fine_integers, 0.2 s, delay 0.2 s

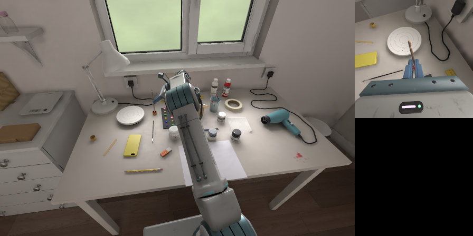R 779 113 864, 23 68 -70, 95 -31 0, 5. Base. Head -11 42. Camera 5 134 1420, 72 -14 -67, -20 -98 0
77892,11346,86418,-20550,-14899,-8703,504,0,0,0,-1967,7396

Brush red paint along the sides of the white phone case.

77898,11342,86748,-20569,-14897,-8666,41,-11,0,4,-1972,7398
